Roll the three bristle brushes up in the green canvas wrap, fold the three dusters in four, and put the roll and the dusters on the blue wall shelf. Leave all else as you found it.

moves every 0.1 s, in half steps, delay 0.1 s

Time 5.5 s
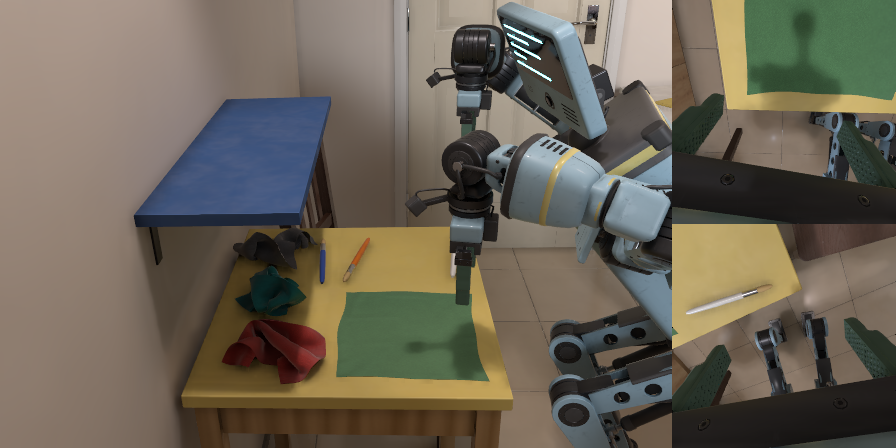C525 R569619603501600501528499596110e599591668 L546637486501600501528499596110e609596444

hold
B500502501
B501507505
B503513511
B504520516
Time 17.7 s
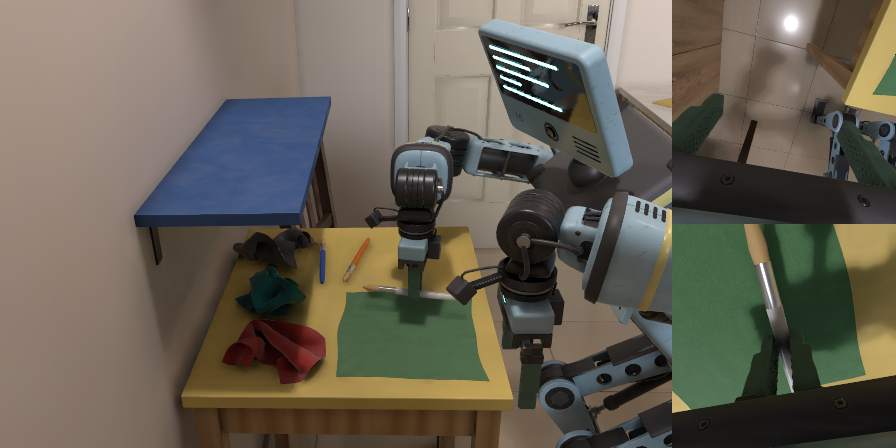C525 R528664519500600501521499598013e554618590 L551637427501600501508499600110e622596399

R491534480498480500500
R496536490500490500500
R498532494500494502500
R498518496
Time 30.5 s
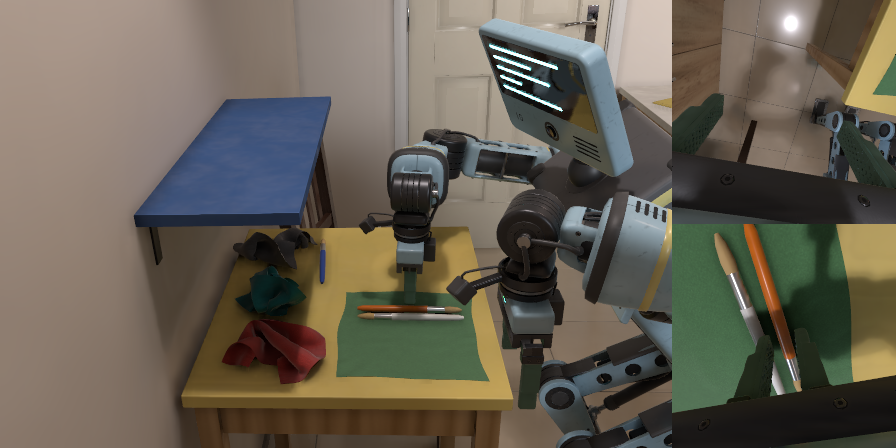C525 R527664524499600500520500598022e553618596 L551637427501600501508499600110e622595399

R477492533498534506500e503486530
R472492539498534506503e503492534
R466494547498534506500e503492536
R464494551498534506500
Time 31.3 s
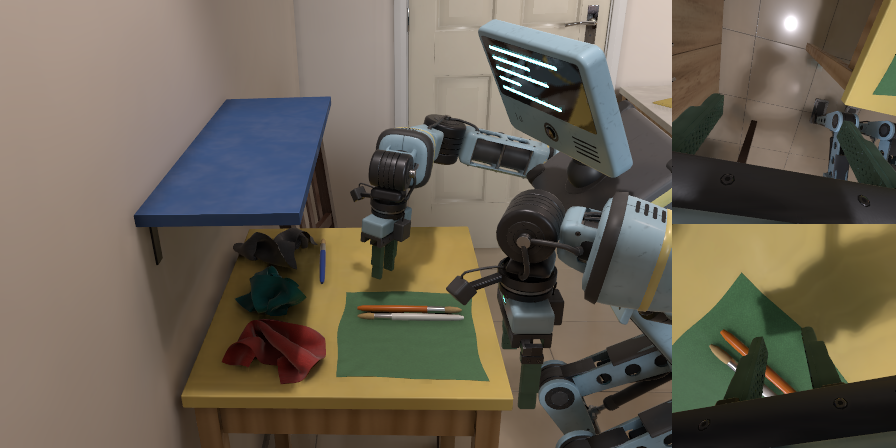C525 R513662543491600500564506577034e555616611 L551637427501600501508499600110e622596399

R464498549498534506500
R466500545498534504500
R468502543496532504500
R468504543494532502500
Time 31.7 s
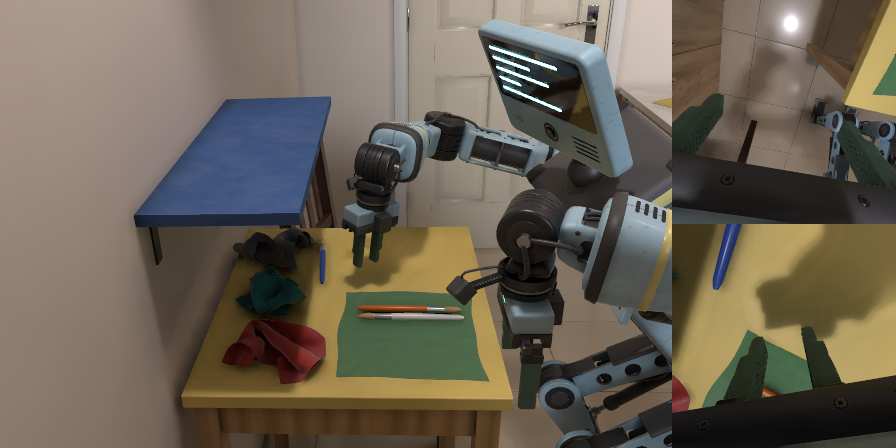C525 R507661552487599501579509560034e556616615 L551637427501600501508499600110e622596399

R468506545494534502500
R470508543496534502500
R468510543496532504500
R466512543496532504500
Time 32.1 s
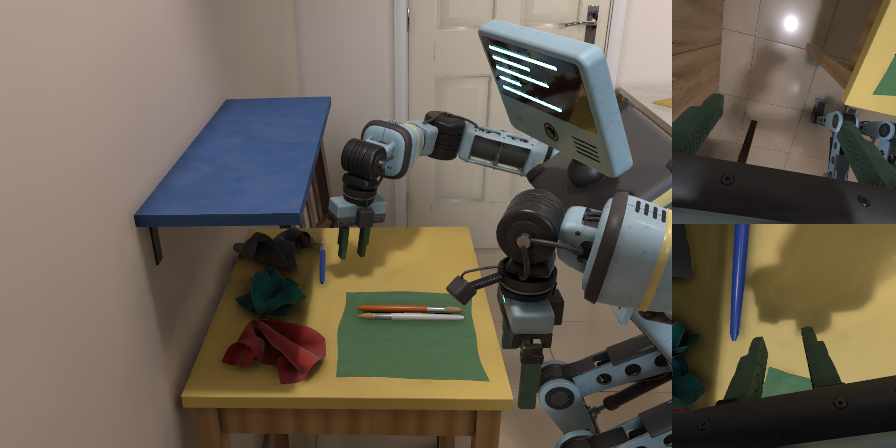C525 R499663562485599501592513536034e557617621 L551637427501600501508499600110e622596399

R462514544496534502500
R462516540494532502500
R463516533496528502500
R467516529496524502500
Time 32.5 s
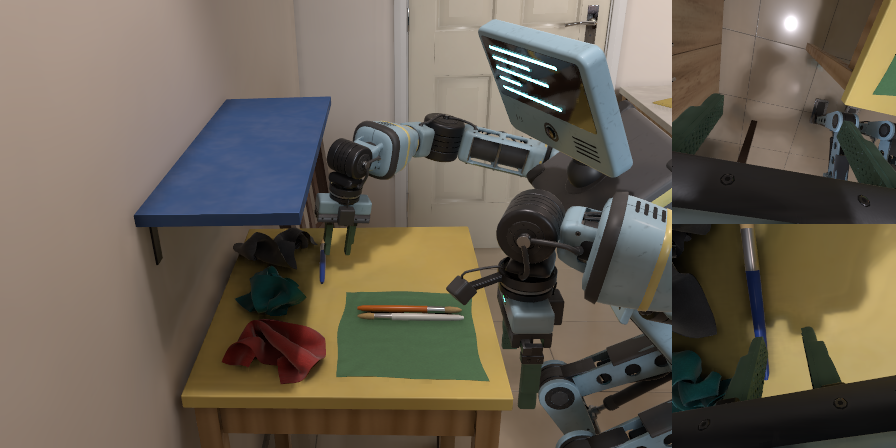C525 R491666571484599501598516512034e557620622 L551637427501600501508499600110e622596399

R475516519498518502500
R480516513498512502500
R490510504
R498504502500502500500
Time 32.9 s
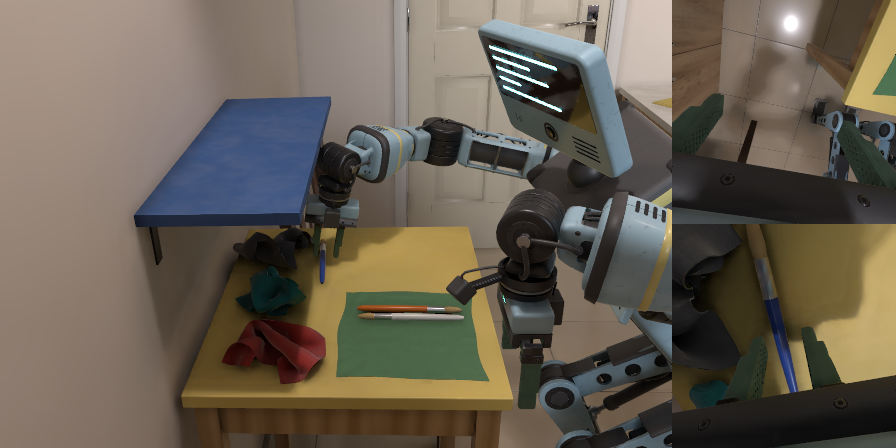C525 R486669575483598501598517500034e556622621 L551637427501600501508499600110e622596399

hold
R500500500
R500500500500500500497
R498506500
R496512500500500500497
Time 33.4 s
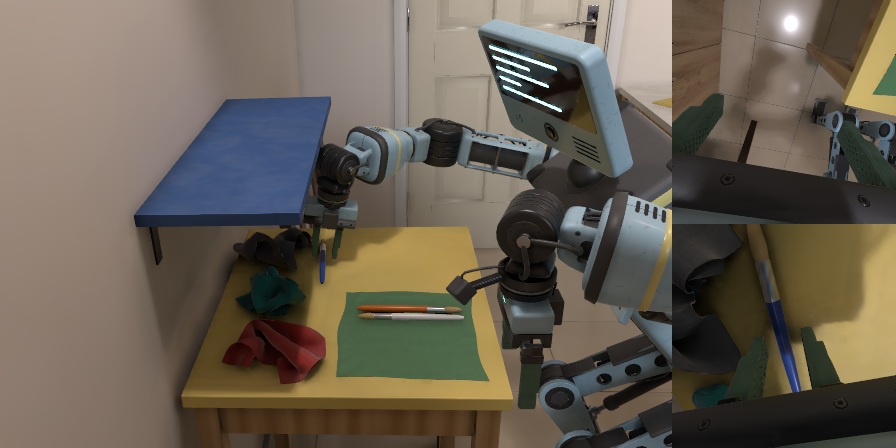C525 R486669575483598502598517500031e556622621 L551637427501600501508499600110e622596399

R494516500500502500497
R494514500500502500497
hold
R500502500
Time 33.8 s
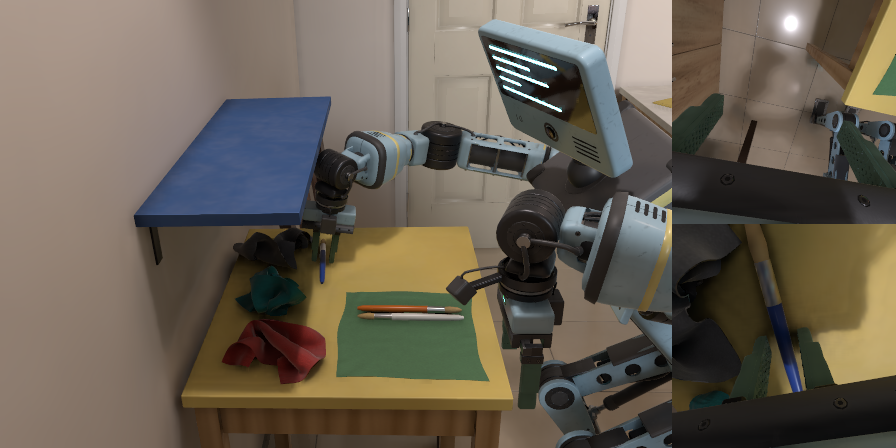C525 R485673575483599502599517499027e556624621 L551637427501600501508499600110e622596399

hold
hold
R500500500500500500497
hold
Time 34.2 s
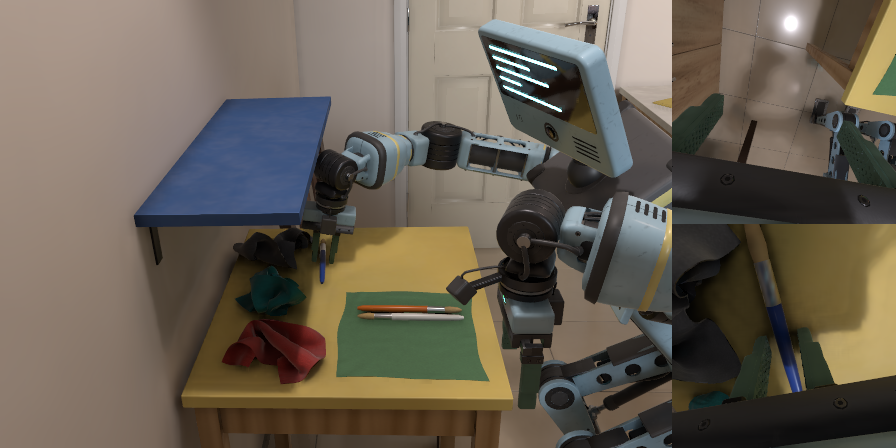C525 R485673575483598502598517499024e556624621 L551637427501600501508499600110e622596399

R500500500500500500497
hold
R500500500500500500497
hold
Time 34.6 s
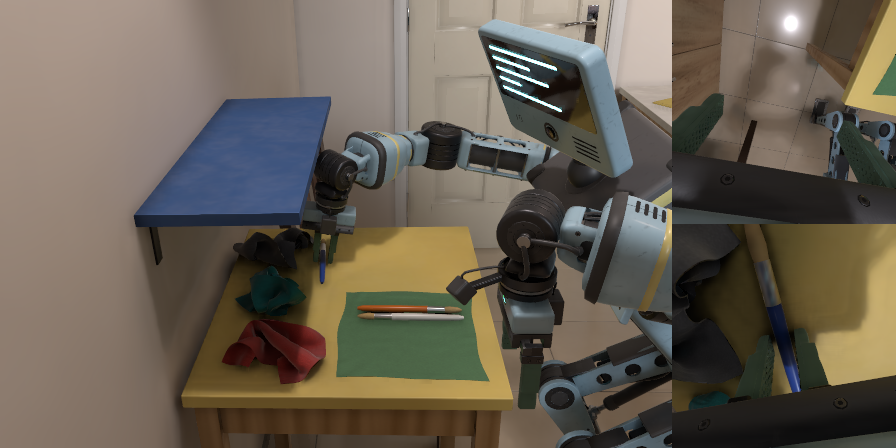C525 R485673575483598502598517499018e556624621 L551637427501600501508499600110e622596399

R500500500500500500497
hold
R500500500500500500497
hold
R500500500500500500497
hold
R500500500500500500497
hold
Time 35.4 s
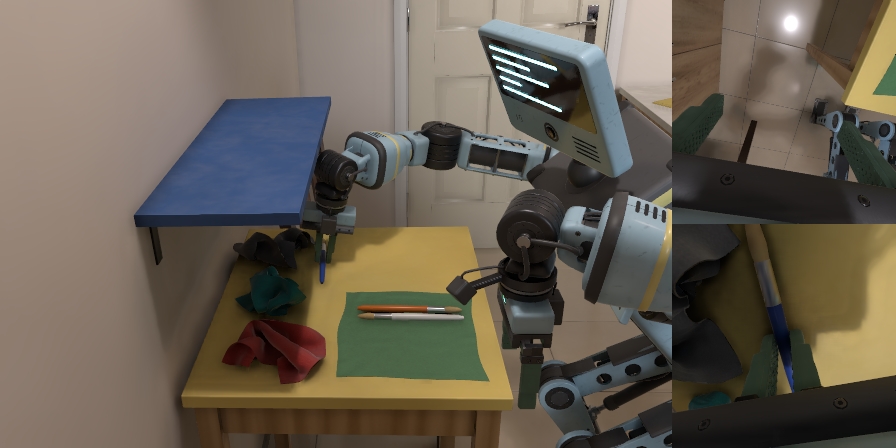C525 R485673575483598502598517499014e556624621 L551637427501600501508499600110e622596399

hold
R512488498500498500500
R524474493500494500500
R536468489502488500500
R543472482502482498500
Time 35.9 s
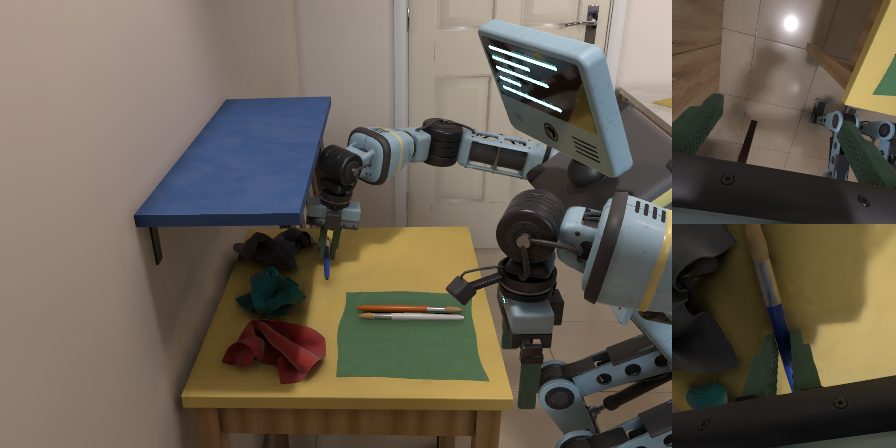C525 R489668574483598501598517503014e557621623 L551637427501600501508499600110e622596399

R545476476504476498500
R545480470504468496500e504480502
R543484464504466494500
R538486460504466496500
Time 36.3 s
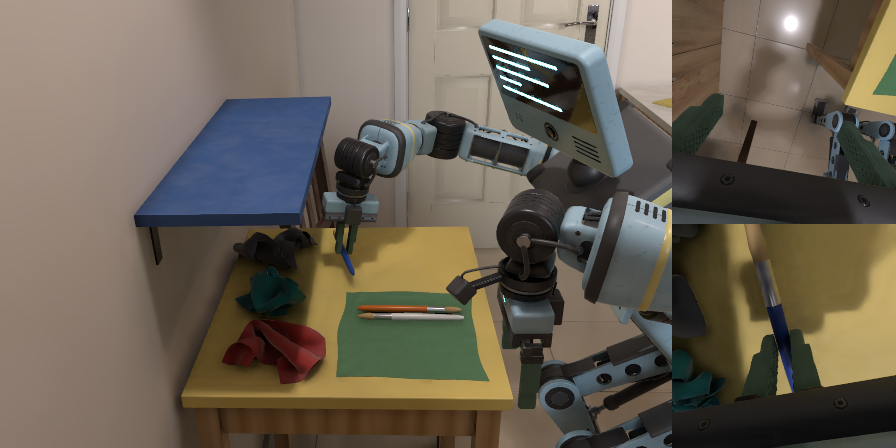C525 R499664568485599501596514524014e558618625 L551637427501600501508499600110e622595399

R536490457504464496500
R534492457504464494500
R532494457506466494500
R530494459506466496500
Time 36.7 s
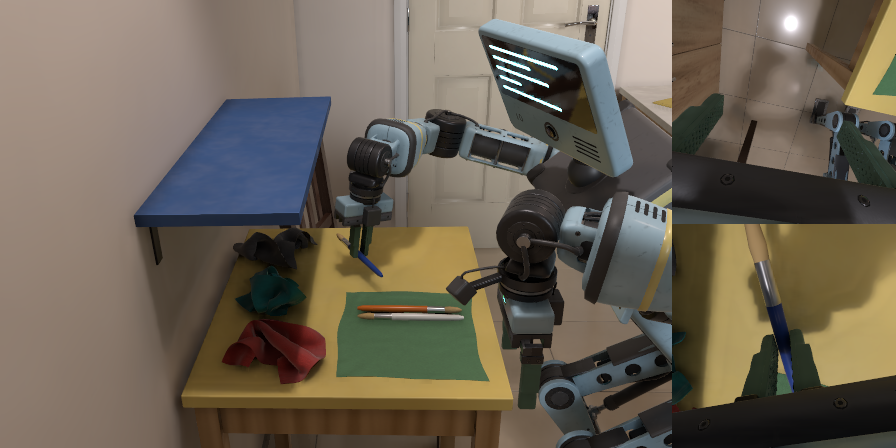C525 R506662559489599501587510549014e557616620 L551637427501600501508499600110e622595399

R530496459504466496500
R530498459502466496500
R530500461502466494500
R532502461502466496500
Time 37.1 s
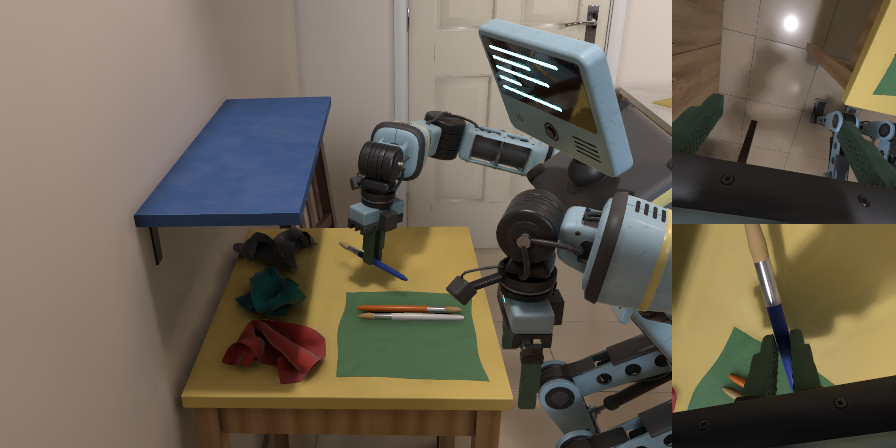C525 R513661550492600500572506570014e556616616 L551637427501600501508499600110e622595399

R532504459502464496500
R534504459502464496500
R532504459502466496500
R530506461500466496500
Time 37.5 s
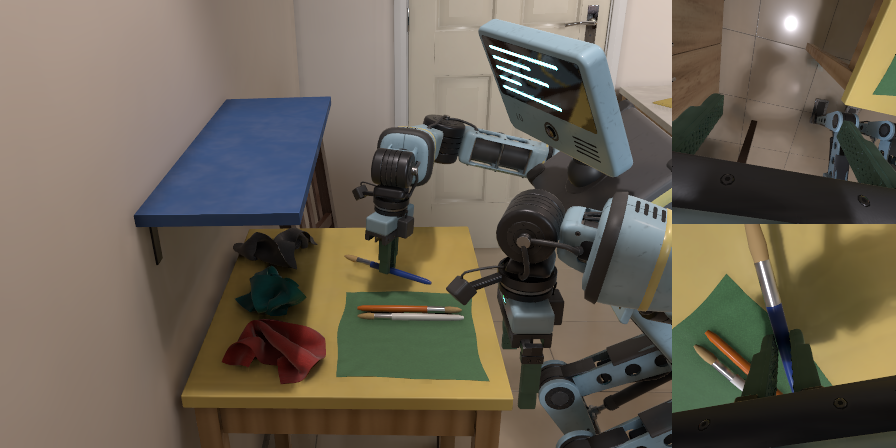C525 R520662541495600500551503586014e555617611 L551637427501600501508499600110e622595399

R528508461500466496500
R527510463502466496500
R523510465502464496500
R519514469502466496500
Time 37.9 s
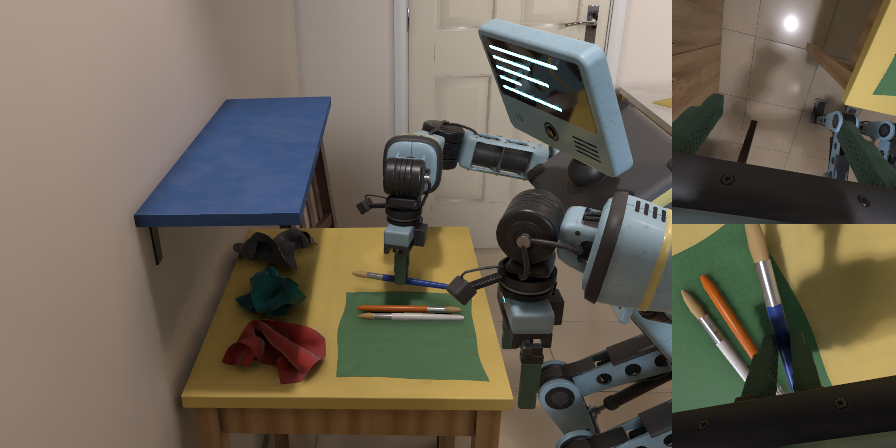C525 R525664534498600500530501595014e554618606 L551637427501600501508499600110e622595399

R513522477500474496500
R507530484500482498500
R502534490500488500500e498510494
R502532492
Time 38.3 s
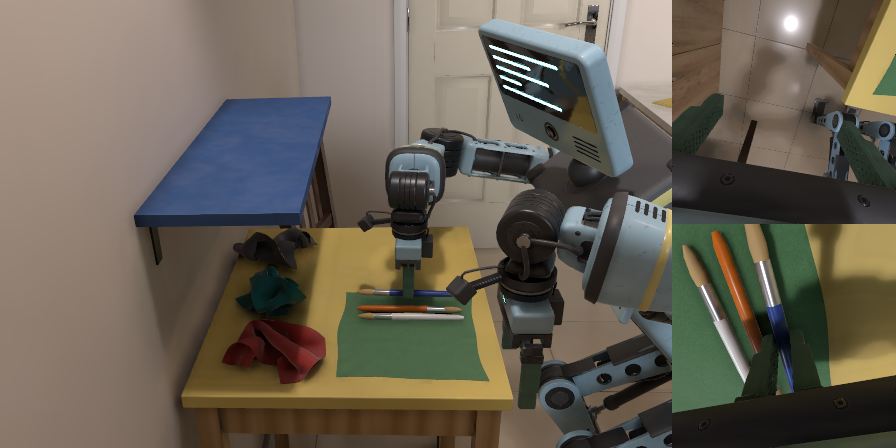C525 R527670529500600500512500599014e553621602 L551637427501600501508499600110e622596399

R502520496500498500500
hold
hold
R500500500500500500506
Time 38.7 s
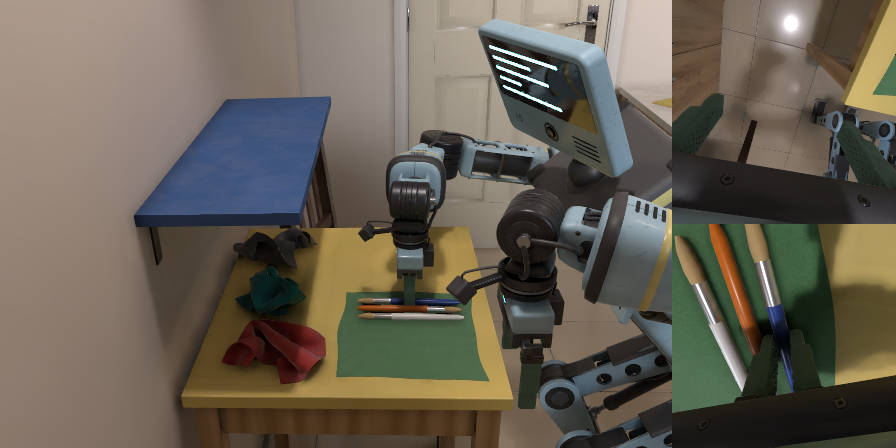C525 R528673529500600500511500599013e553622601 L551637427501600501508499600110e622596399

hold
hold
hold
hold
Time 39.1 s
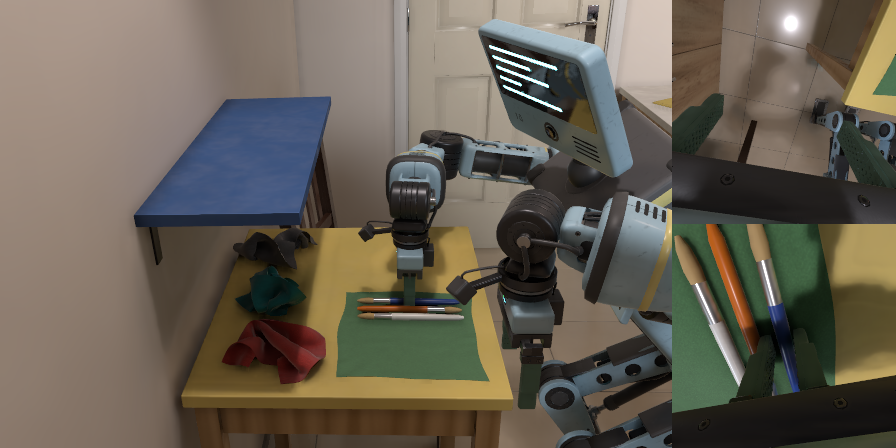C525 R528673529500600500511500599019e553622601 L551637427501600501508499600110e622596399

hold
R500490500
R500482500
R500476502
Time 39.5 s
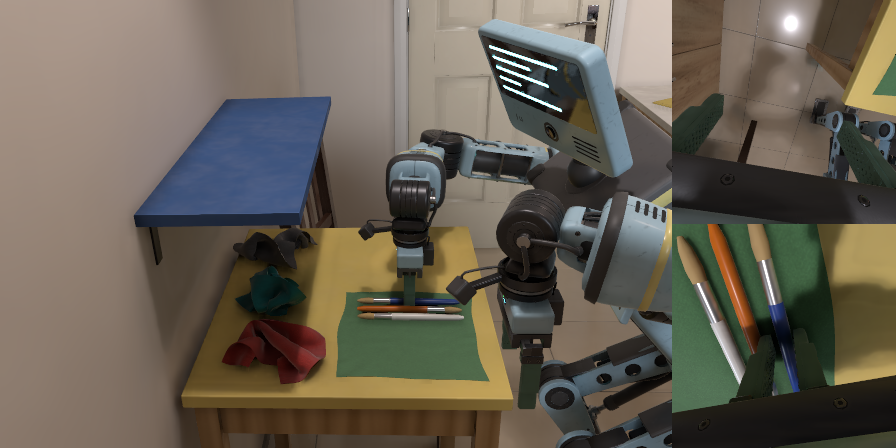C525 R528671529500600500511500599019e553621601 L551637427501600501508499600110e622596399

R500476506500500500508
R501484518
R501494530500500500513
R502500538
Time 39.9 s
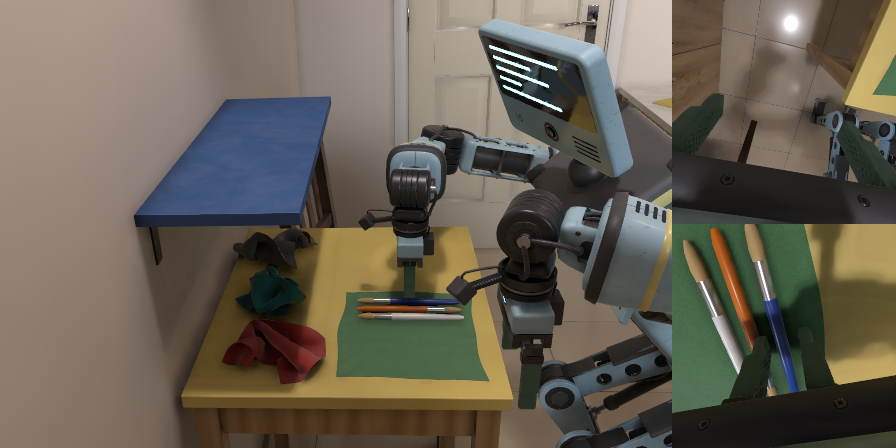C525 R528667532500600500511500599035e553620605 L551637427501600501508499600110e622596399

R501504536
R501512526
R501520514498500500500
R500522506
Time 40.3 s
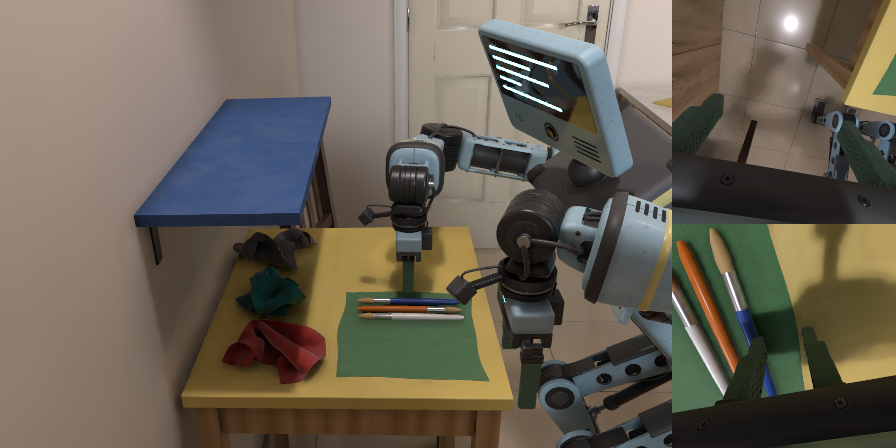C525 R528669538500600500511500599035e554621610 L551637427501600501508499600110e622596399

R500520502498500500500
hold
hold
hold
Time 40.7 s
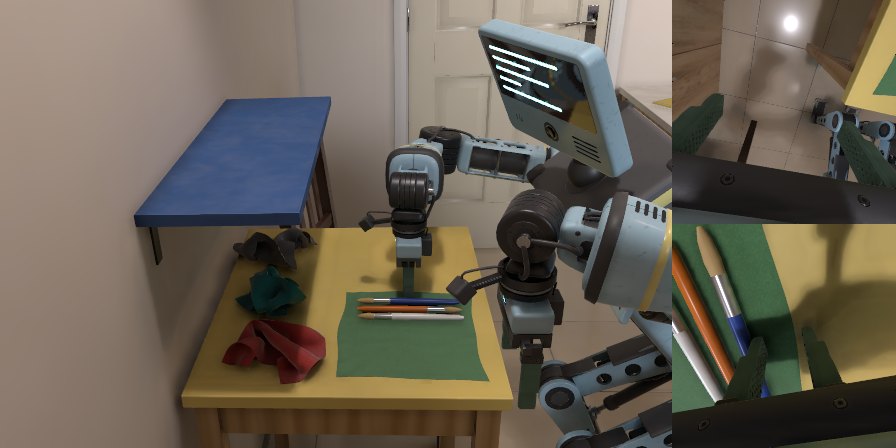C525 R528672538500600498511502599035e554623612 L551637427501600501508499600110e622596399

R500504500
R500510500
R500512500
R500510500
R500508500
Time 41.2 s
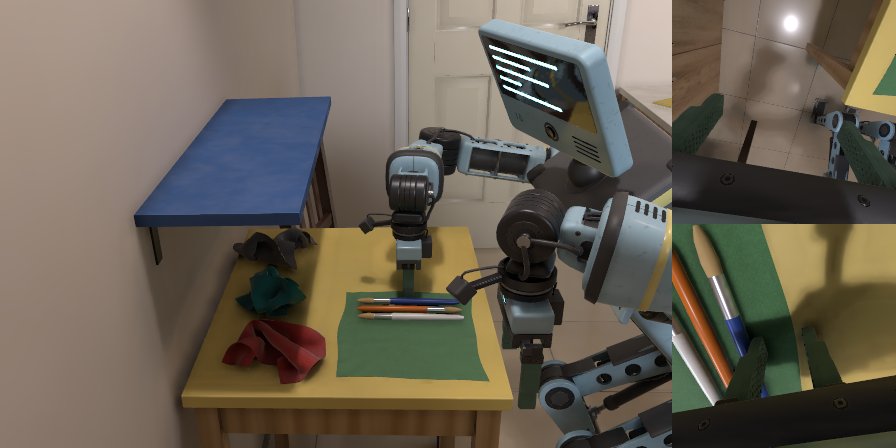C525 R528674538500600498511502599035e553624612 L551637427501600501508499600110e622596399

R500508500
R500508498500500500496
hold
R500508494500500500495
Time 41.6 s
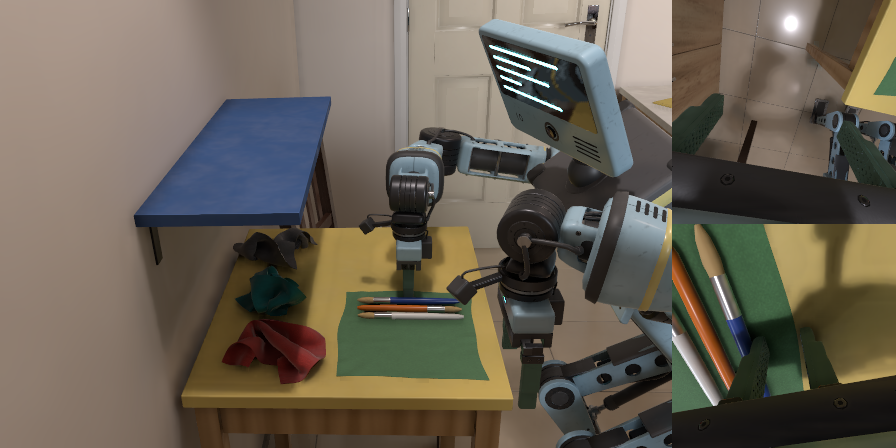C525 R528674538499600499511501599031e553624611 L551637427501600501508499600110e622596399

R500506492
R500506494500500498494
R500506494
R500506496500500500497
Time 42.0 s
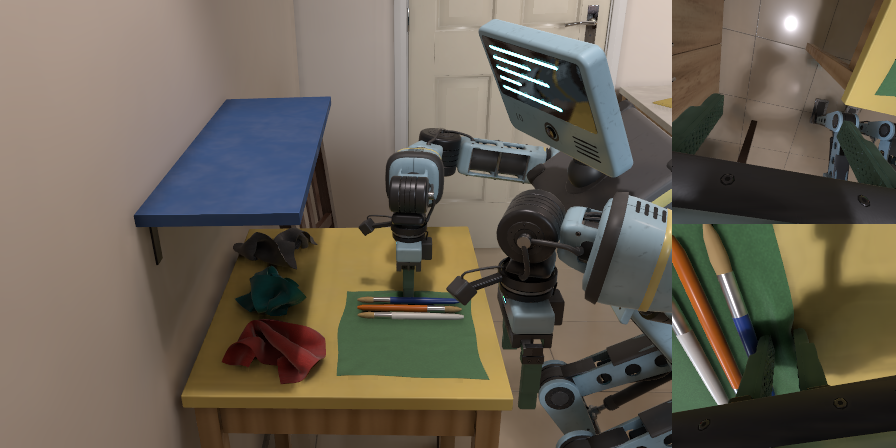C525 R528674537500600498511502599020e553624610 L551637427501600501508499600110e622596399

R500506494
R500506496500500500495
R500508494
R500506496500500500497
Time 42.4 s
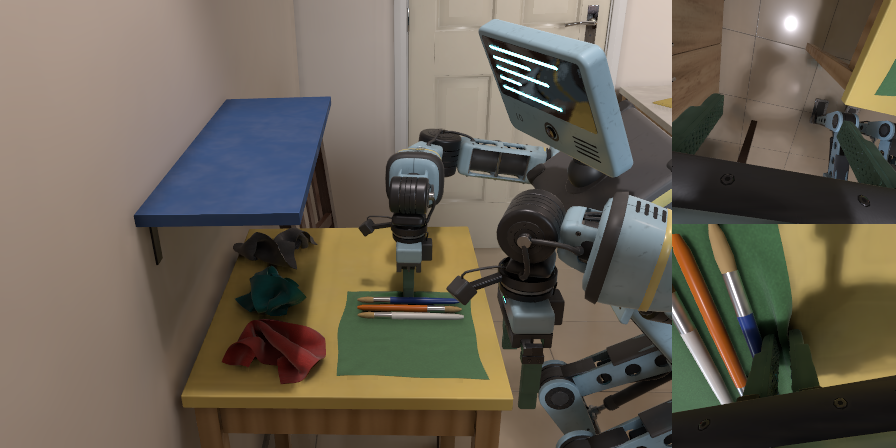C525 R528674536500600498511502599012e553624610 L551637427501600501508499600110e622596399

R500506494
R500508494500500500497
R500506494
R500506494
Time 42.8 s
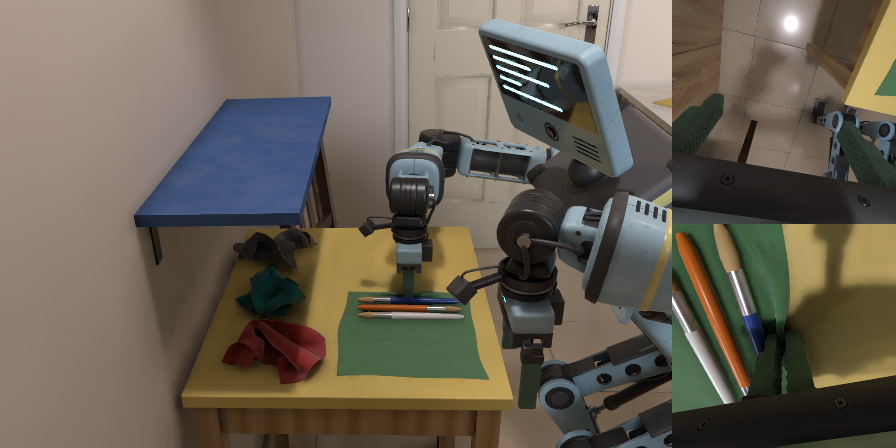C525 R528674535499600498511502599007e553624609 L551637427501600501508499600110e622596399

R498506494
R500508496500500498497
R500506498500500500504
R500506498500500500504
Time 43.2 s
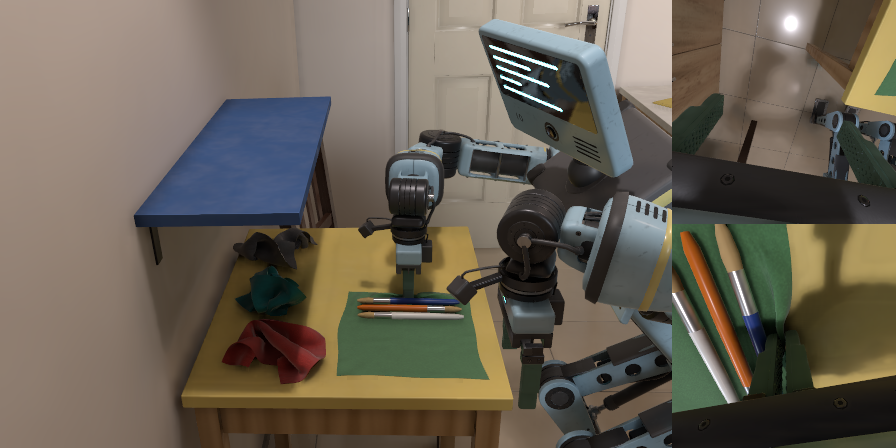C525 R528674534500600498511502599006e553624608 L551637427501600501508499600110e622596399

R500506498502500500504
hold
hold
hold
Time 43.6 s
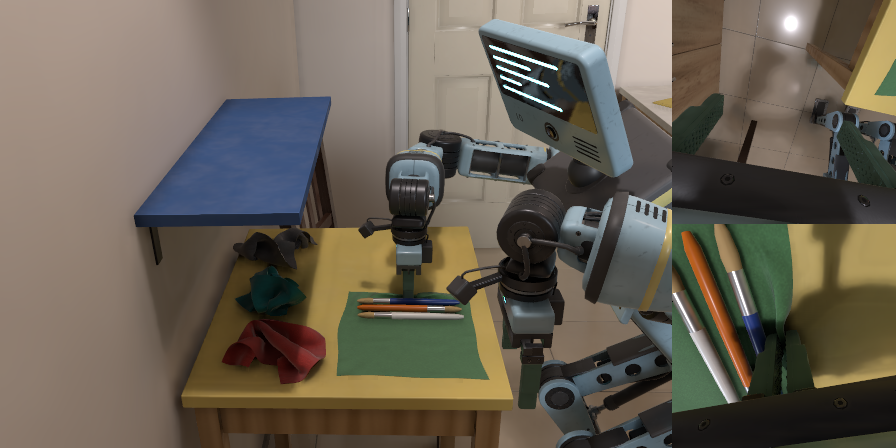C525 R528674534499600499511501599007e553624607 L551637427501600501508499600110e622596399

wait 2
R500498500
R500496498
R502488496
R502480496502500498500
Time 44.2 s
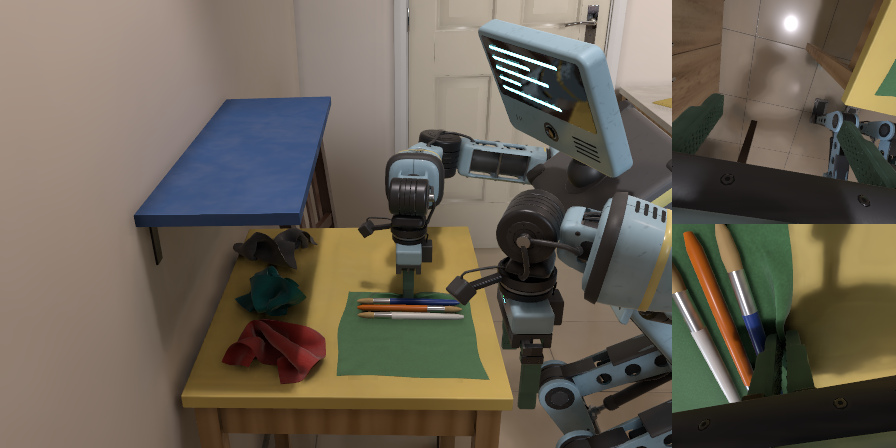C525 R528673534500600499511501599007e553623607 L551637427501600501508499600110e622596399

R500476494
R500476490504500500500
R499478486508500500500
R499480484512500500500
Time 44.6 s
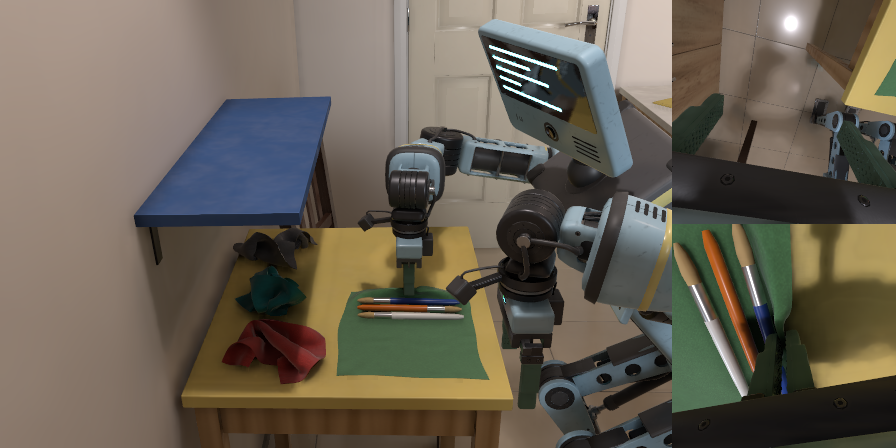C525 R528667532500600502511498599007e553620603 L551637427501600501508499600110e622596399

R499482480514500499500
R499484478514500499500
R499490478514500497500
R499494478514500499500
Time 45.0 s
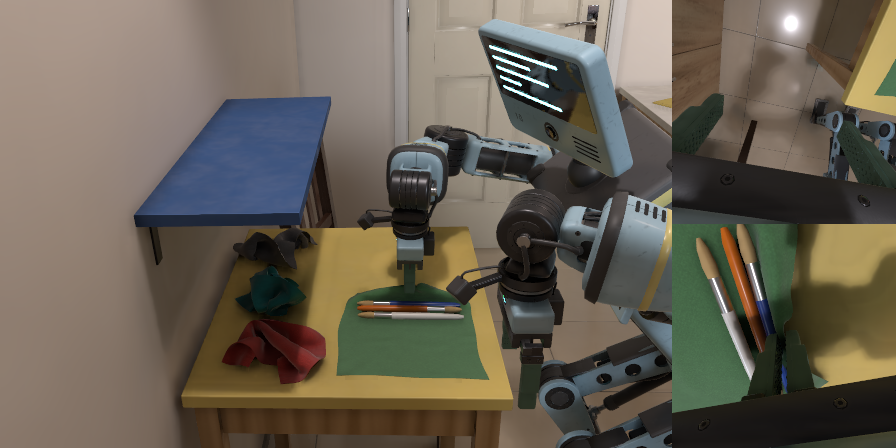C525 R527664527502599513511487599006e554617592 L551637427501600501508499600110e622596399

R499496476514500499500
R499496478512500500500
R499498486
hold
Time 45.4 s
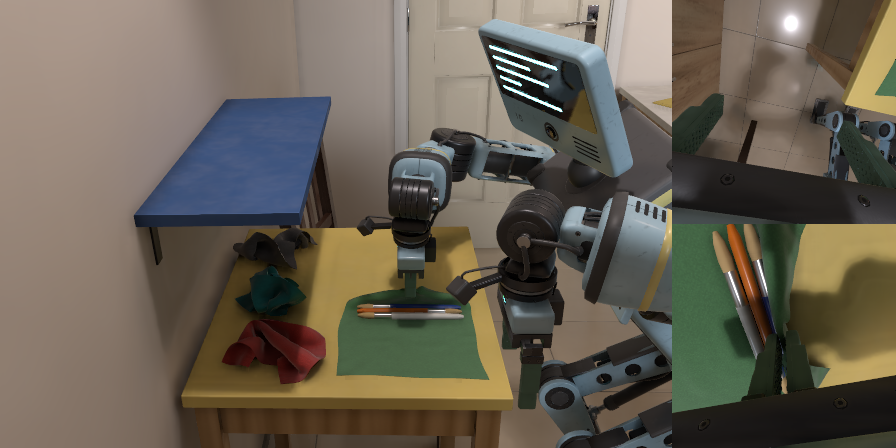C525 R527663523502598521511479597006e555616583 L551637427501600501508499600110e622596399

hold
hold
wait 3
R500500498498500500500
R500500494494500500500
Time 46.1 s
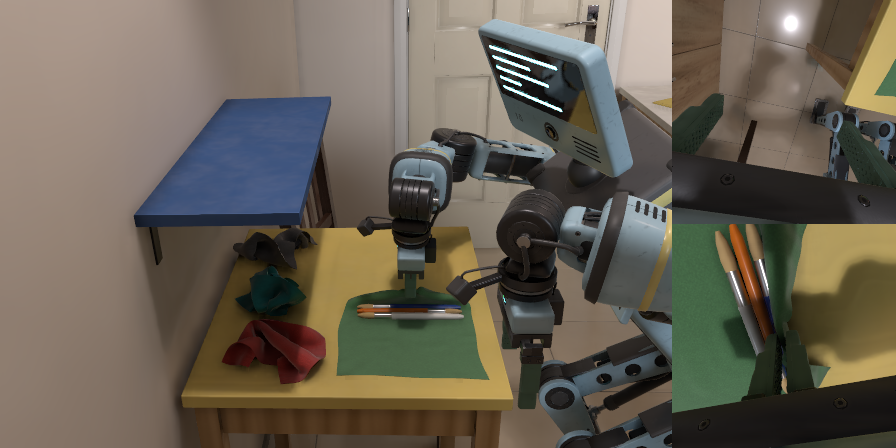C525 R527663523502598520511480597006e555616583 L551637427501600501508499600110e622596399

R500502490490500500500
R499502486486500501500
R497500484484500501500
R497500482482500501500
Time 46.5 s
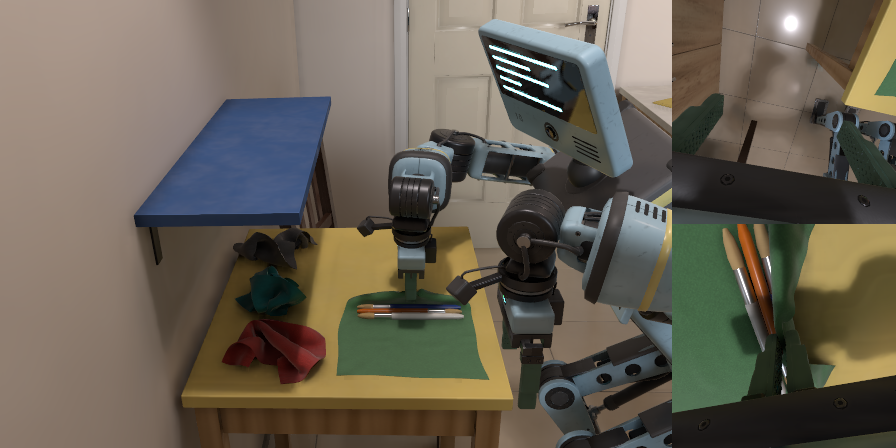C525 R527663520501599512511488599006e554617585 L551637427501600501508499600110e622596399

R499502480482500503500
R499504478484500503500
R497506476484500501500
R497512476486500501500
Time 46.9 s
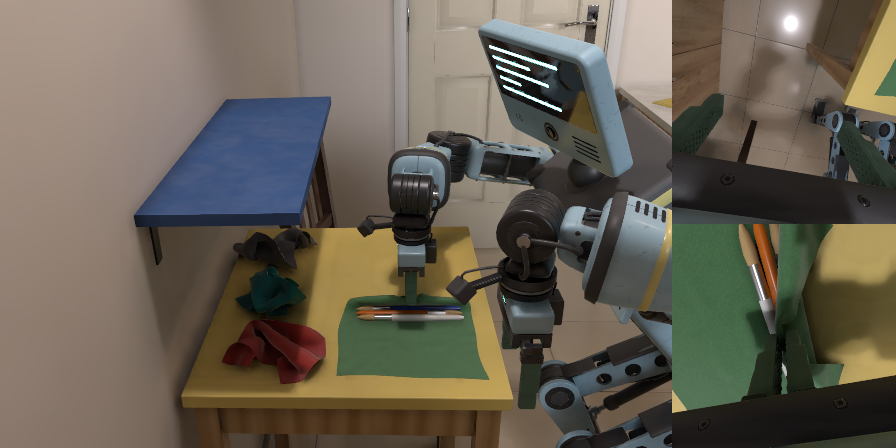C525 R527664516500600500511500599007e554619588 L551637427501600501508499600110e622596399

R497516478488500500500
R499516480490500500500
R499512484492500500500
R500508490
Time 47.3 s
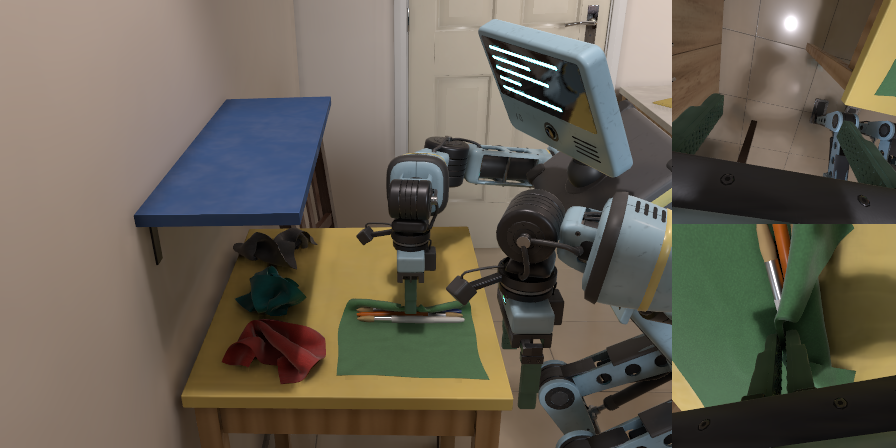C525 R526667512500600492511508599007e553622588 L551637427501600501508499600110e622596399

R500504496498500500500
hold
hold
hold
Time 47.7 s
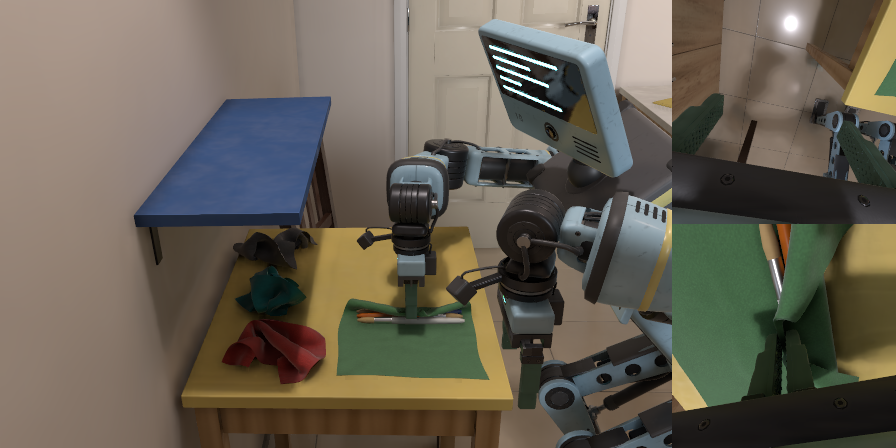C525 R526668511500600490511510599007e553623588 L551637427501600501508499600110e622596399

R500498500
R500494506
R500488512502500500500
R501482520504500500500
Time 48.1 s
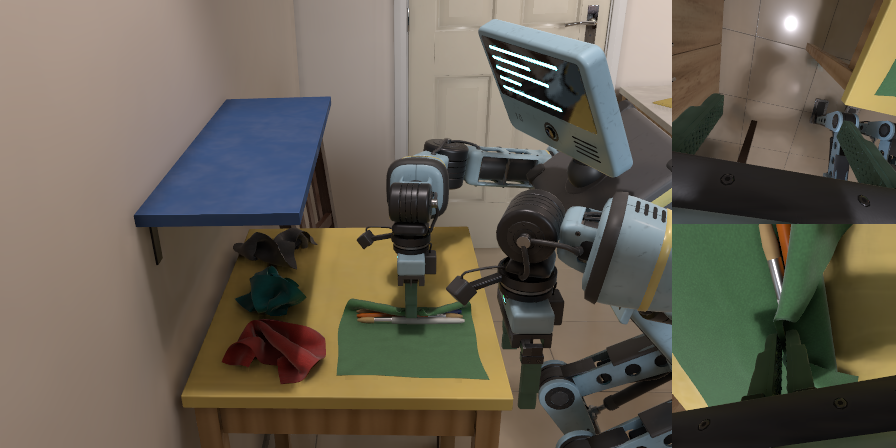C525 R526668511500600490511510599007e553622588 L551637427501600501508499600110e622596399

R503480526506500500500
R503482534506500500500
R504488538506500500500
R502496542506500500500
